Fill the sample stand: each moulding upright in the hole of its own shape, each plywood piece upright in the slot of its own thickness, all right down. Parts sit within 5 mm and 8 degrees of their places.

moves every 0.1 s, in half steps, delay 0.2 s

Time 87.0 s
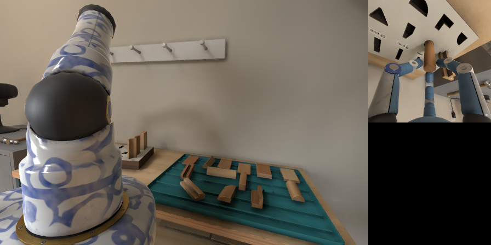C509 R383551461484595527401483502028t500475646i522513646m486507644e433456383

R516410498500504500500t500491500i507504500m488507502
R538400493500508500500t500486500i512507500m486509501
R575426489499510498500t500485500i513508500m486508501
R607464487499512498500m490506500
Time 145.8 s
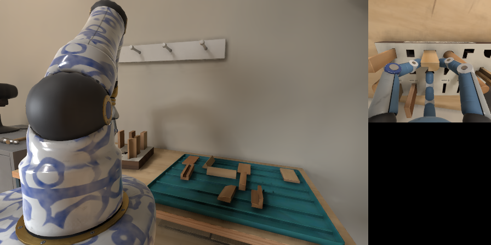C509 R413553443498599490420504559030t500475646i522514646m485509643e442453383

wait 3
Ri493492497
Rt500503499i497495499
Rt500499500i500499500
Ri501500500m499501500
R500500500t500498500i502501500m498501500
Rt500498500i502501500m497502500
Rt500497500i503501500m496502501
hold
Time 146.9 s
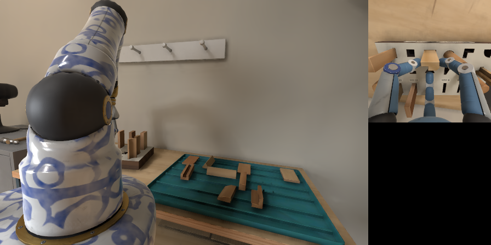C509 R413552443498599490420504559033t500473647i524515647m484509643e442453382

hold
Ri500500499m496502501
Rm495503502
R500482500i500499500m495503502
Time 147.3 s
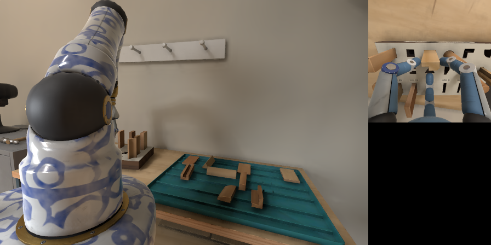C509 R413552443498599490420505559039t500470647i527516647m481511644e442453383

R500456500m496503502
R502438499m497502501
R500434500
R500452500
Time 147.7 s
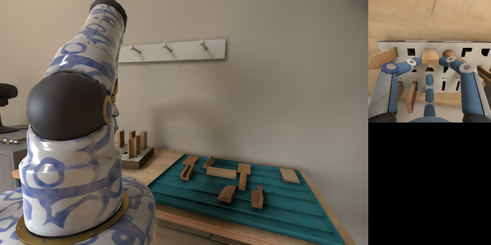C509 R413548443498599490420504559043t500470647i526515647m476514646e442452381

R500478500
hold
hold
hold
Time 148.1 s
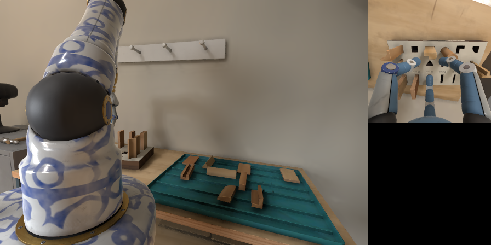C509 R413538443498599490420504559044t500470647i527515647m474515647e443449378

hold
hold
hold
B500501500
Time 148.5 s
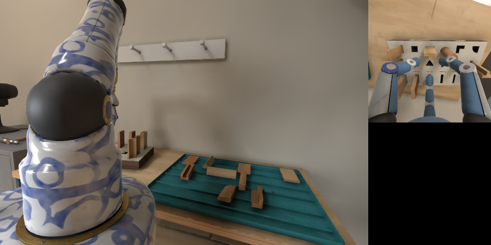C509 R413538443498599490420504559044t500470647i527515647m474515647e443449378

B500505500
B500512500
B500520500
B499528500
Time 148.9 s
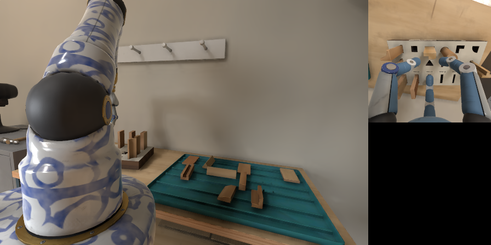C509 R413538444498599490420504559044t500470647i527515647m474515647e442449379

B499534500
B499539500
B499543500
B499546500
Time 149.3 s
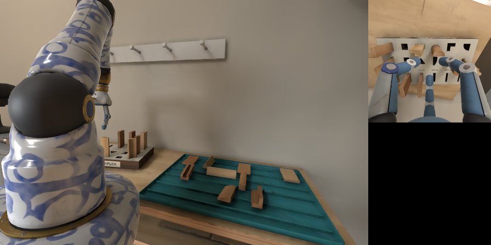C509 R402538447498599490420504559044t500470647i527515647m474515647e432449382

B499548500
B499548500
B499547500
B500544501
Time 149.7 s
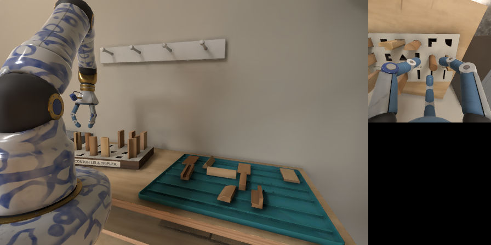C509 R381539455498599490420504559044t500470647i527515647m474515647e409449390

B500540500
B499535500
B499530500
B500523500
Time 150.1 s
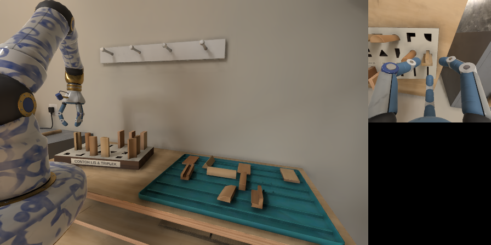C509 R366539460498599490420505559044t500470647i527515647m474515647e396449395

B500515500
hold
hold
hold
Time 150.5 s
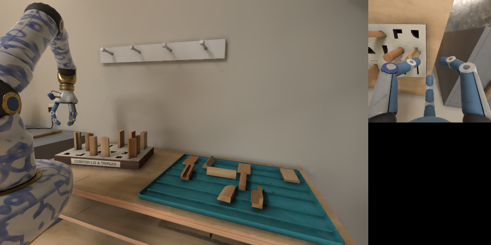C509 R356539464498599490420505559044t500470647i527515647m474515647e386449399

R500500500
hold
hold
hold
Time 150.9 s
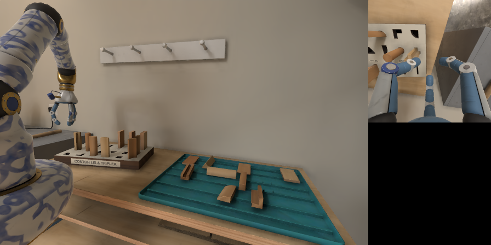C509 R356539464498599490420505559044t500470647i527515647m474515647e386449399

R512478497500502500500t500496500i502502500m497502500
R530456494502504499500
R569454490503512497500t500497500
R604468484505522496500
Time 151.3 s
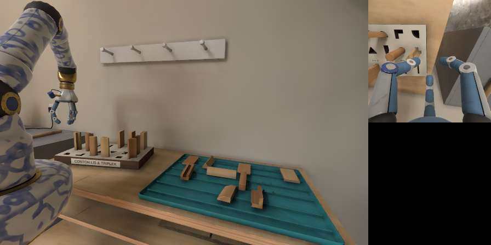C509 R359534463498600491420504560048t500467647i528516647m472516647e387447396

R621488480505530496500i501500500
R626500476506536493500
R627510473508540493500
R626516471509542494500
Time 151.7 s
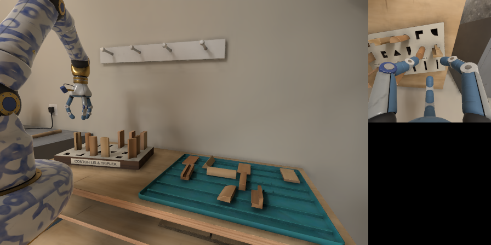C509 R379530460499600494432504573051t500466647i529517647m471517647e394441390

R625518467509544494500
R624518465510548494500
R623520462513550495500
R622520460514552497500
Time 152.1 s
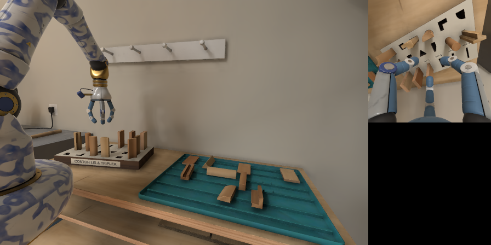C509 R406534453502600501459500591051t500466647i529517647m471517647e400435381

R621518458514554499500
R620518454514556499500
R618520451514556499500
R617520449515556500500
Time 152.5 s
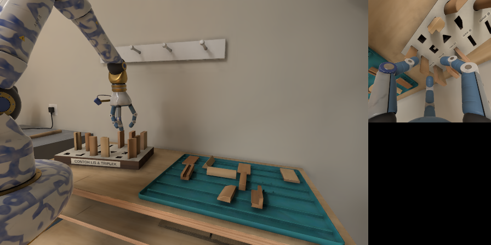C509 R432538445506599510497491600051t500466647i529517647m471517647e406433374

R615520448518558501500
R616518445519558503500
R614518441519554505500
R614520439517554506500
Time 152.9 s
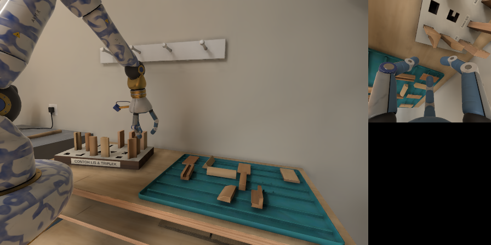C509 R461543433511597519543478588051t500466647i529517647m471517647e414432370

R612520436518552508500
R610520435518550508500
R610520430518548508500
R608520431518546508500
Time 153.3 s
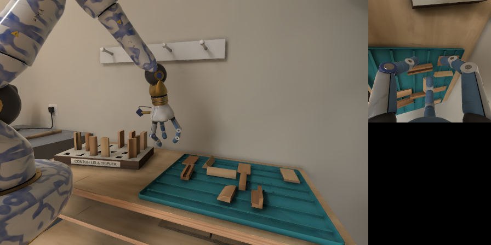C509 R482547421514595527571472565051t500466647i529517647m471517647e422434368

R605520430517542510500
R604520426517540510500
R603522424516536509500
R601524423514534507500
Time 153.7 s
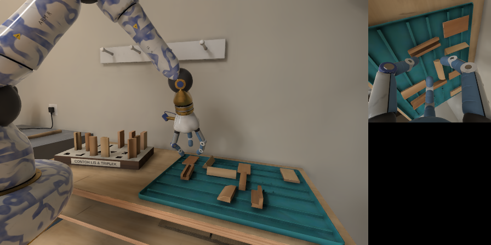C509 R505551406516593534590472535051t500466647i529517647m471517647e436438363

R596532423511530506500
R586538429511524506500
R561542448508514503500
R535540469
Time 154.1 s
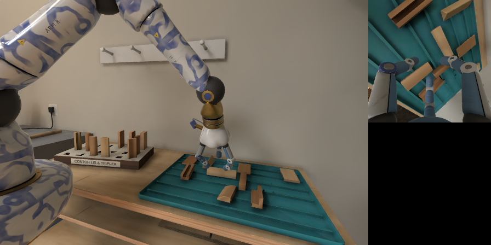C509 R526557390519590538596476510051t500466647i529517647m471517647e450447356

R514524488
hold
hold
hold
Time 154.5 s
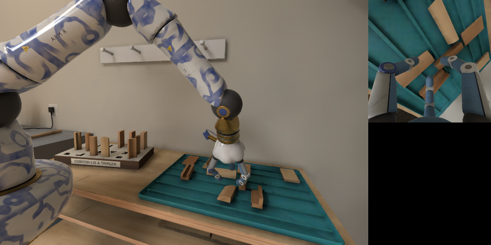C509 R533564384520590540597477505051t500466647i529517647m471517647e459455352

hold
hold
R501512502
R501524504
R501536504
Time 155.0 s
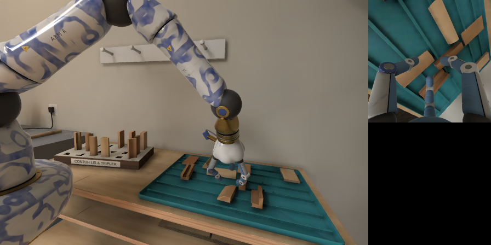C509 R532564384520590540597476505051t500466647i529517647m471517647e459455352

R501538502
R500534500
R500524500
R498514501
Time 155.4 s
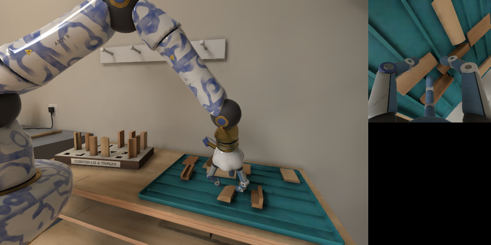C509 R533571385520590540597476505051t500466647i529517647m471517647e462458352

hold
hold
Rt500503500i497498500m502498500
Rt500505500i495497500m504497500
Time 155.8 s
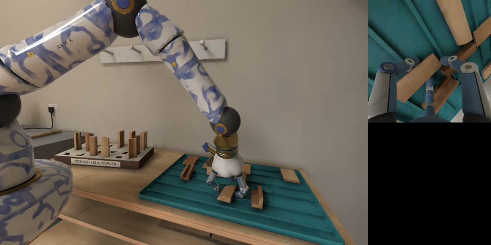C509 R533574385520590540597476505051t500467647i529517647m471517647e463460352

Rt500505500m504497500
Rt500505500i495497500m505497500
Rt500501500i499499500m501499500
Rt500504498i495497498m505497498
Rt500505498i494497497m507495497
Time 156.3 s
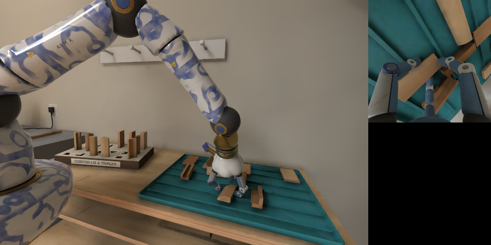C509 R533574385520590540597476505041t500471647i524514647m475515647e463460352

hold
Rt500506498i495498498m507494497
Rm506494498
Rm505493498
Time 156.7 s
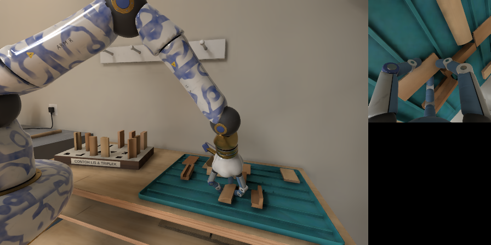C509 R533574385520590540597476505036t500472646i519511645m477515646e463460352

R500496500
R499484498
R497468497
R484456487507496497500
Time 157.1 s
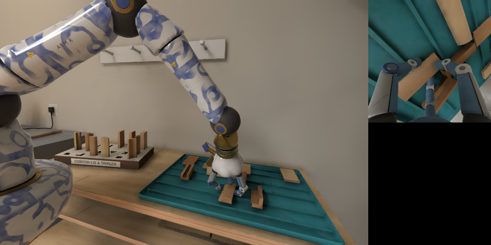C509 R533573385520590540597476505033t500472646i516510644m477515646e462459352

R471456475516492496500
R462490465518490497500e493484438
R466530468516492498500
R480544482m504492498
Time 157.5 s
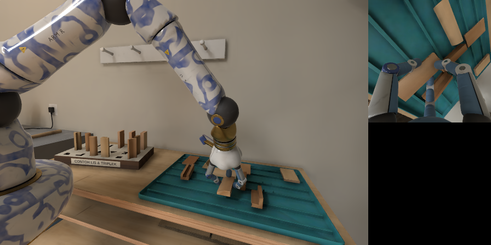C509 R530566382521587545596474507033t500472646i516510644m477515646e459454346

R490534491
R497516499500498500500
hold
R500500500500500500500
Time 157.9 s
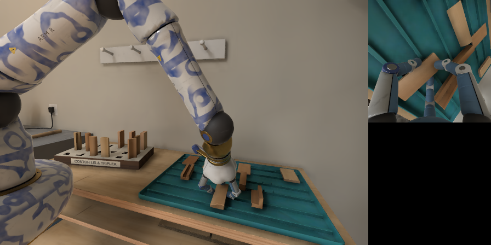C509 R524573378520583552596472508034t500472646i516510644m476515647e462457337

hold
Rt500504499m504494498
Rt500501499m501498499
Rt500499500i501500500m499500500
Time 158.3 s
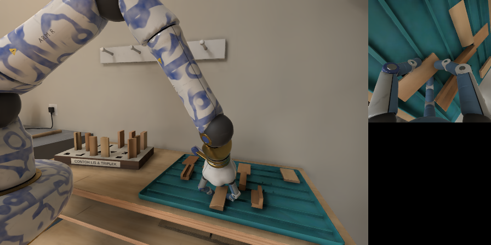C509 R524573378520583552596472508034t500472646i516510644m476515647e462457337

Rt500499500i501501500m499501500
Rt500498500i502501500m498501500
Rt500498500i503502500m498501500
Rt500496500i504502500m496502500
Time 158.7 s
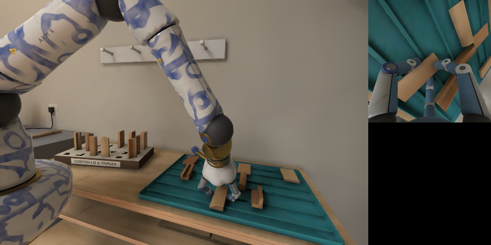C509 R524573378520583552596472509036t500471646i517510644m475516647e462457337

Rt500497500i507504501m497501500
Ri508504502
Ri507504502
R500496500i505503502
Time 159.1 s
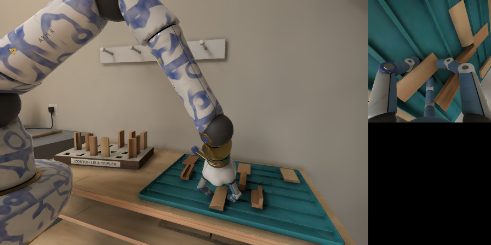C509 R524573378519583552596472508045t500467646i522513644m471517647e462457337

R501480502499496496500i503502501
R501464504495488493500t500498500i503502501m499501500
R502468506488472486500
R501482504483456479500
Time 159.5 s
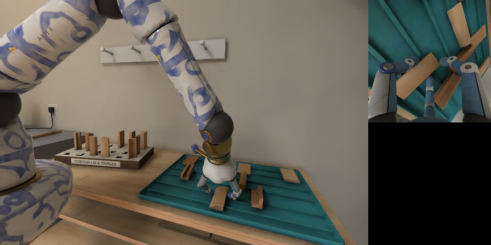C509 R525570378520583551595471511050t500467646i528516646m471517647e461456338

R501492504479446474500i501500500m499500500
R501494504476440473500i501500500
R501494504476438473500
R501494504477438475500
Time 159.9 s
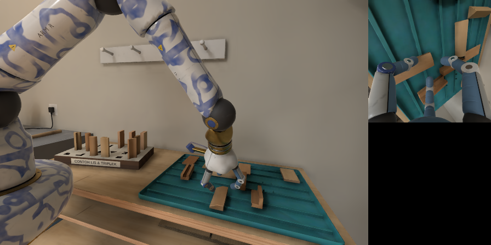C509 R525567379517588545576459551054t500465646i530517647m470518647e459453341

R500494504478436477500
R502494506478436477500
R501494504478436478500
R500494506479436480500
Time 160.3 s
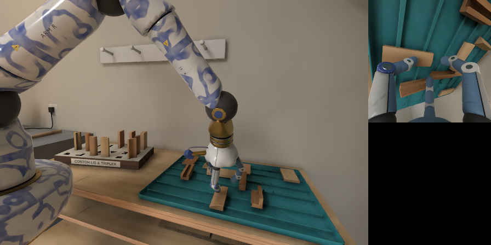C509 R525566379514591539542459581054t500465646i530517647m470517647e458453343

R500494506480434482500
R502496506480434482500
R502496506481434484500
R503496507481434486500
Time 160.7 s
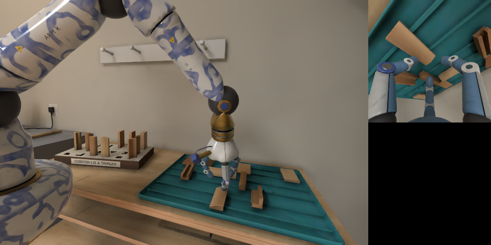C509 R525564380510595529486472595054t500465646i530517647m470517647e458453346

R503496507482438488500
R504496509485444489500
R507500523491462493500
R512504534497482497500
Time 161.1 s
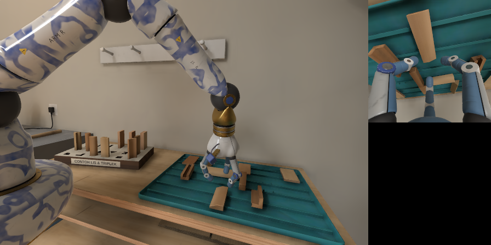C509 R526564382508597522447486583054t500465646i530517647m470517647e459454347

R509504527
hold
hold
hold
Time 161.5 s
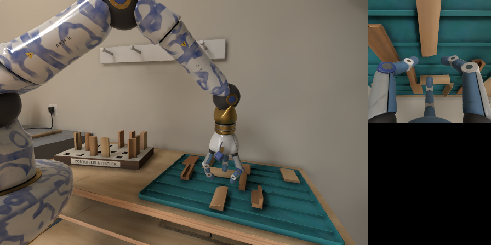C509 R528564387507598520436489576054t500465646i530517647m470517647e461457350

R501512502
R499526503
R498538501
R500540500
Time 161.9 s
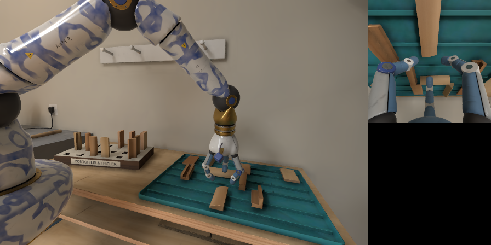C509 R528566387507598520436489576054t500465646i530517647m470517647e461457351

R500534500
R500524500
hold
R500504500
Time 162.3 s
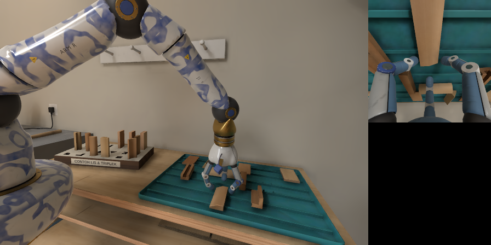C509 R528574387507598520436489576054t500465646i530517647m470517647e464461351

R500500500
Rt500504500i496498500m505497500
hold
R500500500t500504500i496498500m505497500
Rt500504500i496497500m505497500
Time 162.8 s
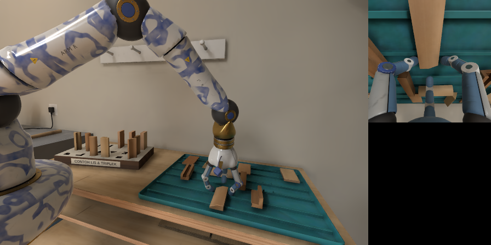C509 R528575387507598520436489576048t500468646i528516647m472516647e464462351

Rt500504500i496498500m503498500
Rt500504500i497498500
Rt500501500i497498499m503498499
Rt500501499
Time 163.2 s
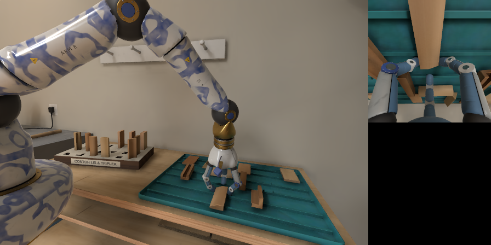C509 R528575387507598520436489576040t500471647i525515647m477513647e464462351

Rt500503499i496496498m504498498
hold
Ri497497499
hold
hold
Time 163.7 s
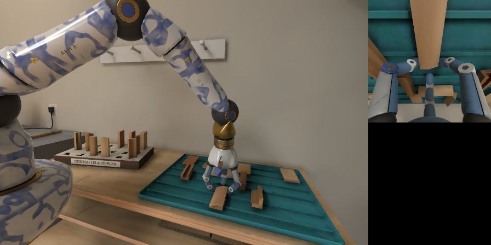C509 R528575387507598520436489576037t500471646i524515646m480511645e464462351

R500484500498500501500
R500470500496500501500
R499456498487498505500
R497448493476498510500
R493448483466500512500
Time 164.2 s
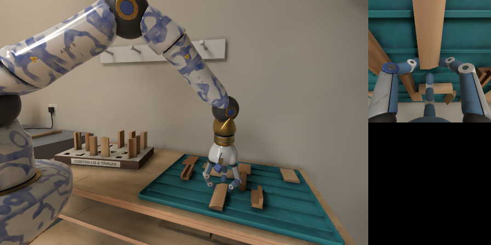C509 R528572387507598519436490576037t500471646i524515646m481511645e463461352

R490454474462500513500
R488460466462500513500
R487462462464500512500i498495499
R488458466470500510500
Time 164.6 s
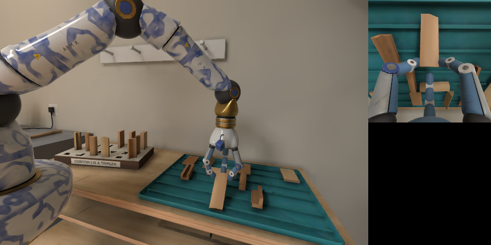C509 R526560382498600494436503577037t500471646i524515646m481511645e460459362

R490452474480500508500
R493456483
R496464491e489488504
R499480496498500501500
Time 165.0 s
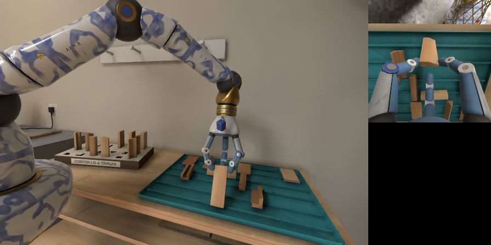C509 R523551375492597477435513575037t500471646i524514647m481511645e458458364

R500492500
hold
hold
R496484506t500504499i495495498m502499500
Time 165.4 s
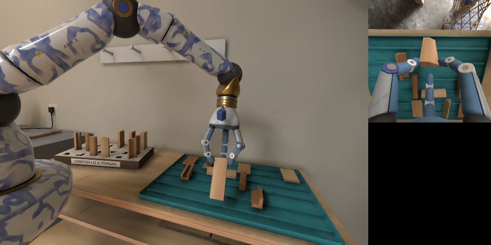C509 R523547374491597476435513575037t500471646i524514647m481511645e457457365

R489464515500502500500t500507498i492494497m505497499
R471448542500508496500i492493497
R451440567501514493500t500507498m504498499
R435446584503520490500
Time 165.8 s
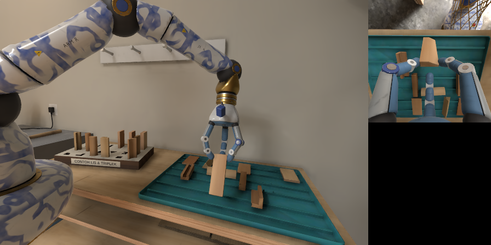C509 R522544376491597476436513575035t500471646i524514646m482510645e455456365

R425456592502524488500i494492497
R419464593503528486500
R414470592505532485500
R411474589506534487500
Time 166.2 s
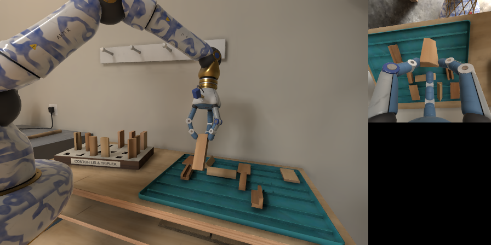C509 R508532395496598478450517585032t500472646i523515646m486508644e440445371

R408476588506536487500
R404476584507538484500
R400474579509540484500
R399474575510540483500i495491497
